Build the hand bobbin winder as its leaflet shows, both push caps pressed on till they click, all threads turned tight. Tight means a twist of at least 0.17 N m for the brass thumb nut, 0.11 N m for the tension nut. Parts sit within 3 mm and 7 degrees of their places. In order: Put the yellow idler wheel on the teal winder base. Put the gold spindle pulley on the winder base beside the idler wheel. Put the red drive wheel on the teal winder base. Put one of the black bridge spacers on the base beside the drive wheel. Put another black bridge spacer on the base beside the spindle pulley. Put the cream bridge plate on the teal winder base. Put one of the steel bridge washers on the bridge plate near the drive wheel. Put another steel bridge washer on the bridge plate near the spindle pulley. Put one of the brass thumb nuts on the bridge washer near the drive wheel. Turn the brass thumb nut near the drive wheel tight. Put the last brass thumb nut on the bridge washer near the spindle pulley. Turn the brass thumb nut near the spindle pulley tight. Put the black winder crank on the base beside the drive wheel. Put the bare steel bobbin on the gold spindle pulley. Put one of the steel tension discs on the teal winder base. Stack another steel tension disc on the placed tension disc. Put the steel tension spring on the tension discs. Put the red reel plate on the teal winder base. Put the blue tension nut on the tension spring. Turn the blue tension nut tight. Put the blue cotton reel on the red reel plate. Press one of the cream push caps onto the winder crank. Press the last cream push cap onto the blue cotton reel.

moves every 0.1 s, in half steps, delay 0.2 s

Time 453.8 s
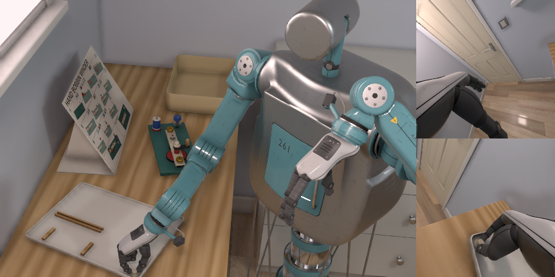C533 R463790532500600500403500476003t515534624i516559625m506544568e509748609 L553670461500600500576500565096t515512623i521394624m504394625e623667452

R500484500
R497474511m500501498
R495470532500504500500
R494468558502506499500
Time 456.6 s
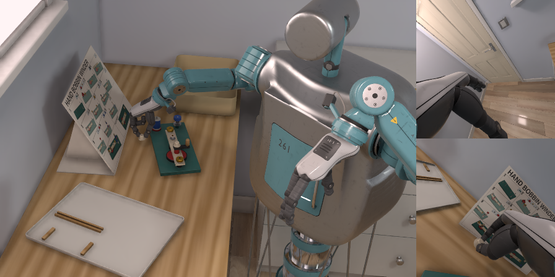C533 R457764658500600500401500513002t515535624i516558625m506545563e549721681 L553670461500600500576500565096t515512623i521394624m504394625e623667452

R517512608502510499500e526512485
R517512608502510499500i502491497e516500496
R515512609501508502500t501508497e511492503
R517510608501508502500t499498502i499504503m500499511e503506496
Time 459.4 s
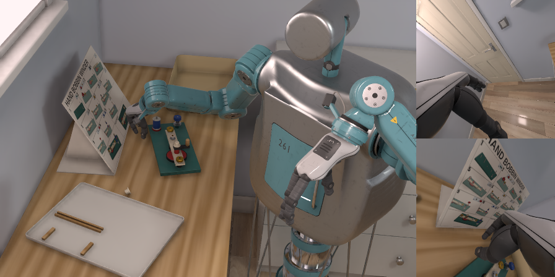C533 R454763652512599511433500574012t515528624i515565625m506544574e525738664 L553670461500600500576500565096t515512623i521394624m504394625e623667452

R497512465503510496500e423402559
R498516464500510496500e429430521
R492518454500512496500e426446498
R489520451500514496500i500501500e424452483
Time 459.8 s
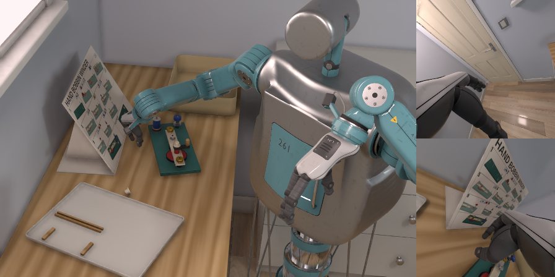C533 R453765643514598512439499579013t515527624i515567625m506544574e509722673 L553670461500600500576500565096t515512623i521394624m504394625e623667452

R491524455500514496500e434470473
R492528457500512496500e446484466
R491530455501512497500e451494458
R491530455501512497500t501499500e455496456
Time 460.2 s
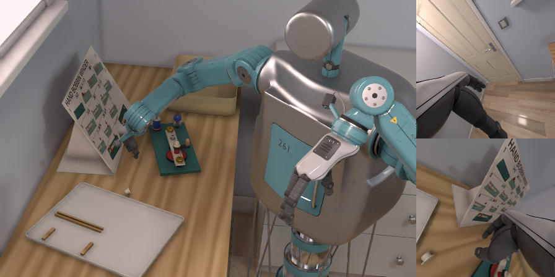C533 R451769635518598511446500584014t515527624i515567625m506544574e498715669 L553670461500600500576500565096t515512623i521394624m504394625e623667452

R492530457501512497500e461502455
R492528457501512497500e467506454
R492528457501512497500e472510454
R493530458500510496500e478514453
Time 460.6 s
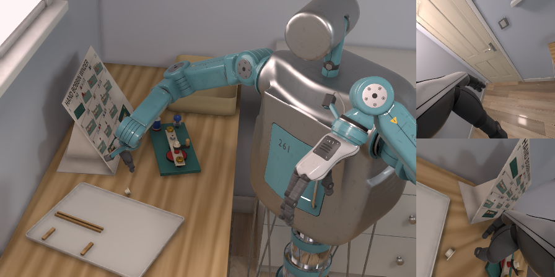C533 R449776624521597511455500589015t515526624i515568625m506544574e486715658 L553670461500600500576500565096t515512623i521394624m504394625e623667452

R494534464501508497500e485520458
R494530473499506498500e490516466
R498518488500504500500
hold
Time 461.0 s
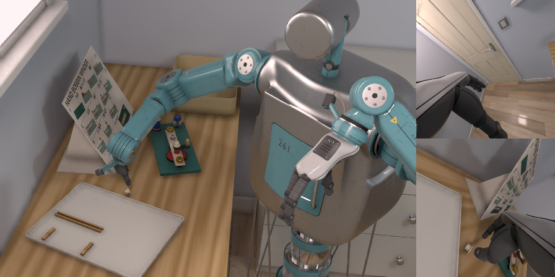C533 R447783617524597510461500592015t515526624i515568625m506544574e483719649 L553670461500600500576500565096t515512623i521394624m504394625e623667452

hold
R500498500
hold
hold
R500500500
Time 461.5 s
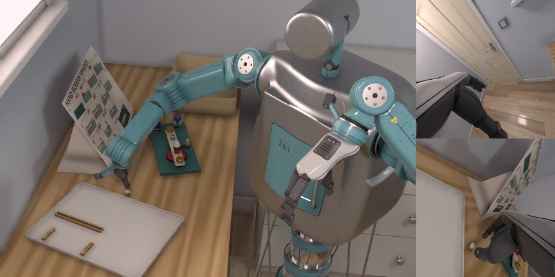C533 R447783616524597510461500592015t515526624i515568625m506544574e483719648 L553670461500600500576500565096t515512623i521394624m504394625e623667452

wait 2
R501520502
R503540501499502498500
R503546501
R503538501
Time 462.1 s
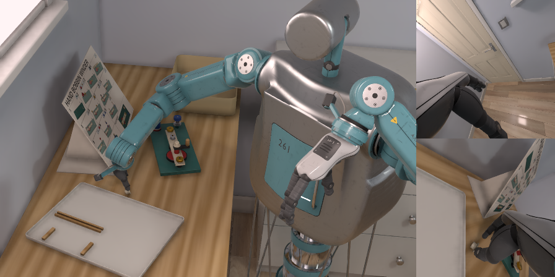C533 R448787617524596510462500592015t515526624i515568625m506544574e483721647 L553670461500600500576500565096t515512623i521394624m504394625e623667452

R501522502
hold
hold
Rt500502500i500498500
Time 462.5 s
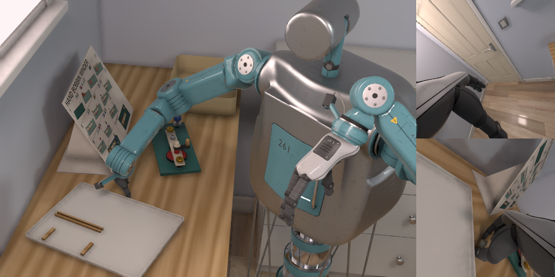C533 R448792617525596510462500593015t515526624i515567625m506544574e484723646 L553670461500600500576500565096t515512623i521394624m504394625e623667452

Rt500504500i500496500
hold
Rt500504500i501495500
R502502499500500500500t500503500i501495500
Rt500503500i501495500
Rt500503500i501494500
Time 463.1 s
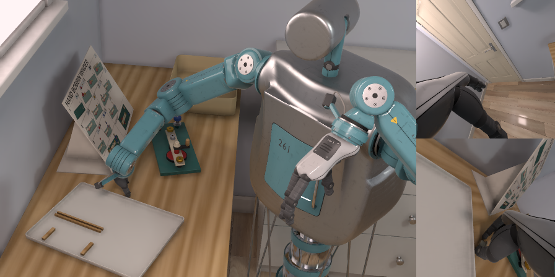C533 R448792617524596510462500593009t515530624i515565626m506544574e484723646 L553670461500600500576500565096t515512623i521394624m504394625e623667452

Rt500503500i501494500
Rt500503500i501493499
R501504497t500503500i501492499
Rt500501499i501494498
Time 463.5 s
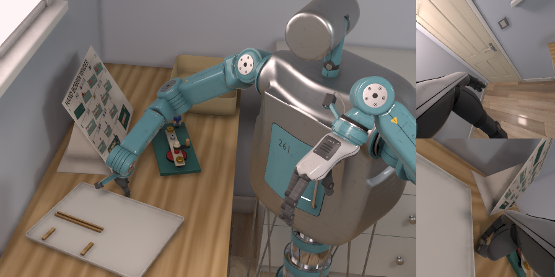C533 R448792617524597510463500593005t516533624i516562626m506544574e484723646 L553670461500600500576500565096t515512623i521394624m504394625e623667452

Rt500506498i501491497m500500498
Rt501511496i502487495m500500497
Rt501513496
Rm500500497
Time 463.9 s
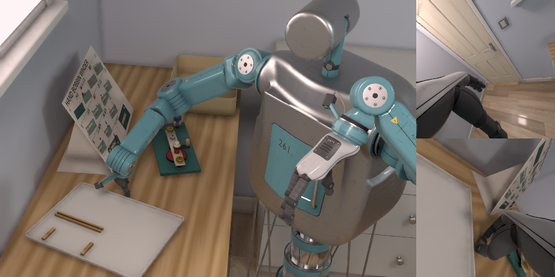C533 R448792617524597510462500593004t515533624i516559626m506544574e484723646 L553670461500600500576500565096t515512623i521394624m504394625e623667452

Rm500500497
Rm500500497
Rm500500497
hold
Rm500500497
R502498499
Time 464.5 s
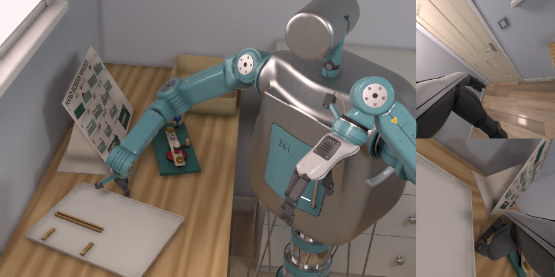C533 R448792617524597510462500593003t516534624i516558625m507544568e484723646 L553670461500600500576500565096t515512623i521394624m504394625e623667452

R502492499
R503486501498500508500t501510497i502491497m500500497
R506488503491500521500t501506498i501494498
R509492509487500530500t500505499i500495499m500501499
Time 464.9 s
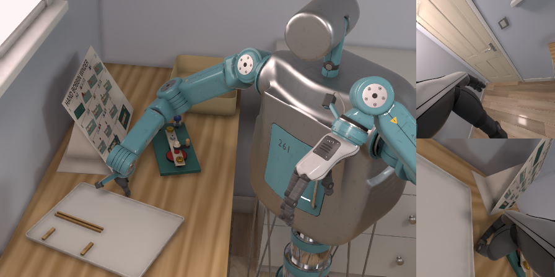C533 R448790617522597509462500593003t516534624i516558625m507544565e484722647 L553670461500600500576500565096t515512623i521394624m504394625e623667452

R511494508486500533500i500495499m500500501
R513494507486502533500
R512494505486502533500
R511496508486500533500
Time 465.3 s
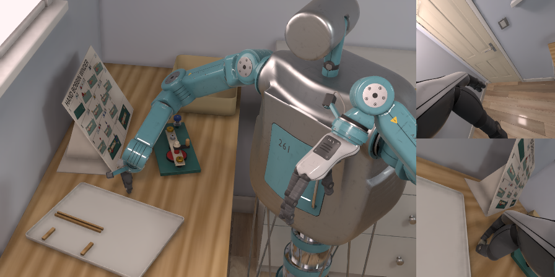C533 R449789618499600500463500593003t515534624i516559626m507544565e488719657 L553670461500600500576500565096t515512623i521394624m504394625e623667452

R511498508486500533500
R511498508488500532500e510482526
R513500507488500532500e510486522
R513502507486500533500e516494521
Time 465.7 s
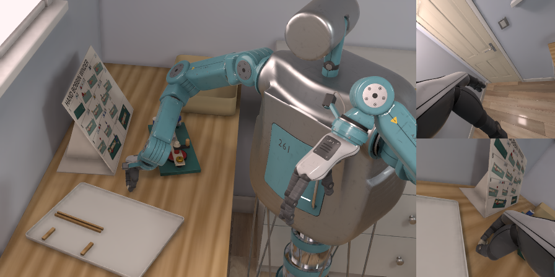C533 R451788619478597491463500593003t515534624i516559626m507544565e490716662 L553670461500600500576500565096t515512623i521394624m504394625e623667452

R512502505486500533500e525506520
R512504505486500533500e541524520
R511504503486500533500e566544523
R510504506486500533500t501506498i501494498m500500501e584552524
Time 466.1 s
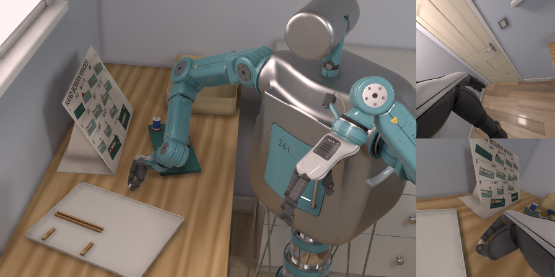C533 R452788620453586481463500593003t515534624i516559626m507544565e496716668 L553670461500600500576500565096t515512623i521394624m504394625e623667452

R509506509486500533500t501507498i501492498e595554518
R509508509487500535500t501508497i501491497m500500499e604556510
R509508509487502535500t501509497i502490497m500501498e616558499
R510506506486502536500t501510497i502489496e631558484
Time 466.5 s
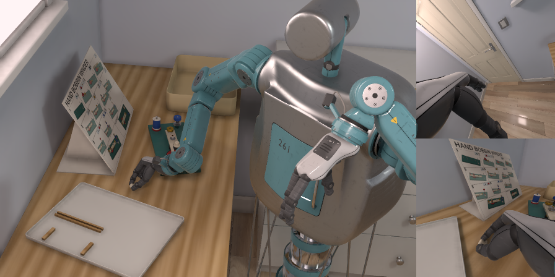C533 R454789620435571473462501593003t515534624i516559626m507544565e515727671 L553670461500600500576500565096t515512623i521394624m504394625e623667452

R510506506486500536500t501512497i502488496e649560463
R508508507491500528500m500500499e626548455
Ri502489496e567526469
Rt501510497i501491497
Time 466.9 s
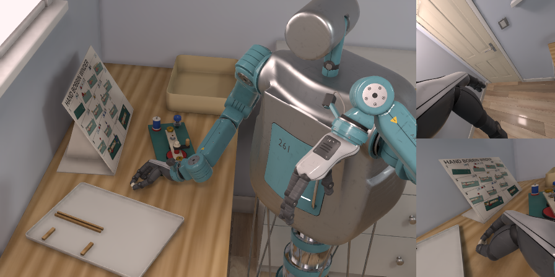C533 R455789622422553468463501593003t515534624i516558626m507545564e536736668 L553670461500600500576500565096t515512623i521394624m504394625e623667452

Rt501509497i501492497
Rt501505499i500496499
R502500499i501495499m500500501
Rm500499502
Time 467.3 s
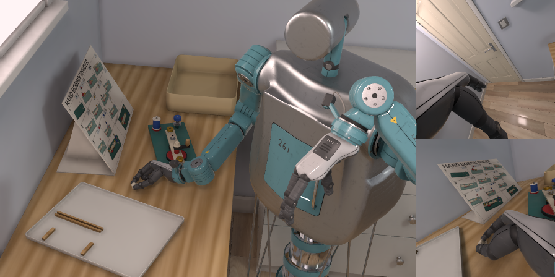C533 R455789622420550468463500593003t515534624i516559626m507545563e545739664 L553670461500600500576500565096t515512623i521394624m504394625e623667452

hold
hold
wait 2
R500506500
R500510500e509506491
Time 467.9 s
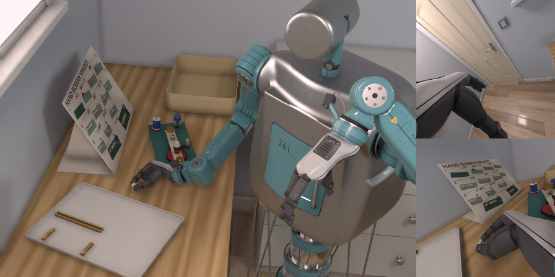C533 R455789622420550468463500593003t516534624i516559626m507544565e545739664 L553670461500600500576500565096t515512623i521394624m504394625e623667452

R500510500e510508490
R500508500e508506493
R503506501e507502496
Re507500496
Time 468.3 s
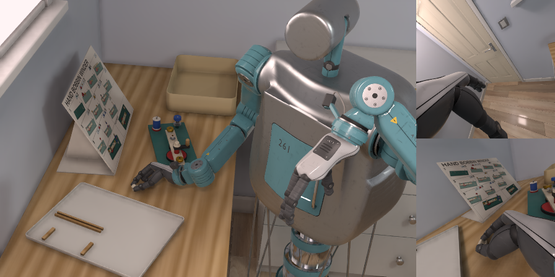C533 R455791622420550468463500593003t516534624i516559626m507544565e546741663 L553670461500600500576500565096t515512623i521394624m504394625e623667452

R504502503
R504502503
hold
hold
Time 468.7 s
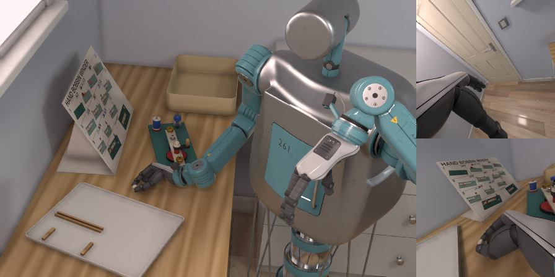C533 R456792622420550468463500593003t516534624i516559626m507544565e548741662 L553670461500600500576500565096t515512623i521394624m504394625e623667452

hold
Rt500503499i500497499
Rt501500500i500499500
Rt500499500i500501500
Rt500498500i500502500
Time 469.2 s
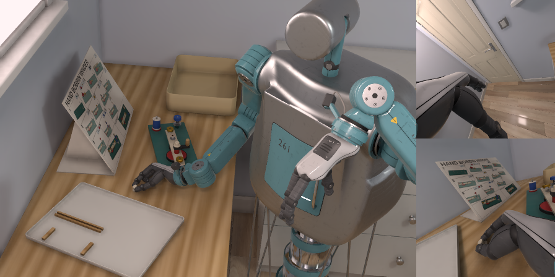C533 R456792622420550468463500593004t516533624i516560626m507544565e548741662 L553670461500600500576500565096t515512623i521394624m504394625e623667452

Rt500498500i500502500
Rt500497500i500503500
Rt500492500i500509500m500500502
Rt499493500i499508499
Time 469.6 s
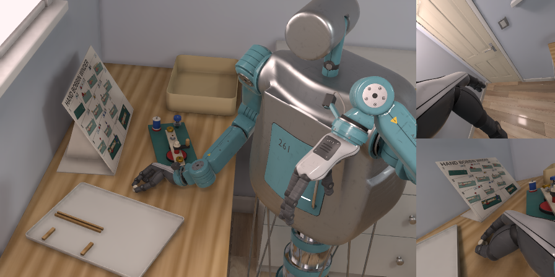C533 R456792622420550468463500593007t516531625i516562626m507544565e548741662 L553670461500600500576500565096t515512623i521394624m504394625e623667452

Rt499495500m500499507
hold
Rm500500503
Ri500499500m499500502
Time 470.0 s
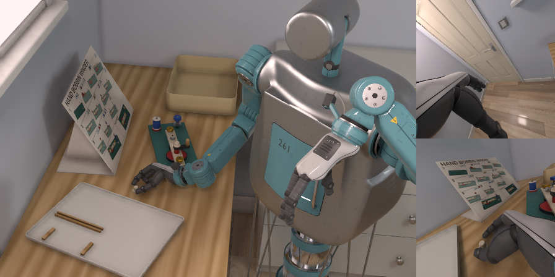C533 R456792622420550468463500593017t515524625i515570625m507543569e548741662 L553670461500600500576500565096t515512623i521394624m504394625e623667452

R503492501i500499500m499500502e514502497
R508476502e532500496
R509468504503498496500m500501502e535496497
R504474503508494489500e524496498
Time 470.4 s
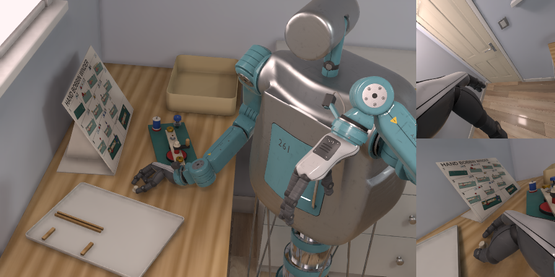C533 R457790622420550468463500593017t515524625i515570625m506543573e551741662 L553670461500600500576500565096t515512623i521394624m504394625e623667452

R498482501513492482500e507494505
R496486500517490477500
R495486498519488476500
R496488500519486473500
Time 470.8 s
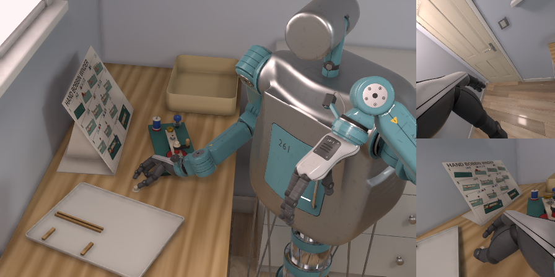C533 R457786623426560468459498591018t515524625i515570625m506544574e554740662 L553670461500600500576500565096t515512623i521394624m504394625e623667452

R495488498518488471500
R495488498518488471500
R494488497519488473500e448488518
R494486497519486473500e444486515
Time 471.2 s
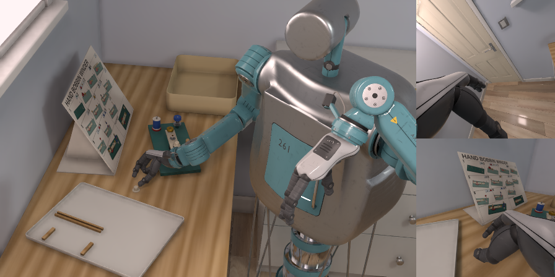C533 R457784623445579472449495586018t515524625i515570625m506544574e545737668 L553670461500600500576500565096t515512623i521394624m504394625e623667452

R494488497518486471500e446488510
R494488497518488471500e446490505
R494488497519488473500e445492501
R494488497519488473500e446492498
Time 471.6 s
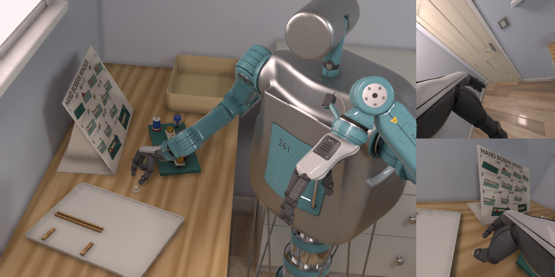C533 R456781622465591480440495580018t515524625i515570625m506544574e533734670 L553670461500600500576500565096t515512623i521394624m504394625e623667452

R494490497518488471500e444494495
R494490497518488471500e445494492
R494490497519488473500e441488492
R493490495519488473500e438482491
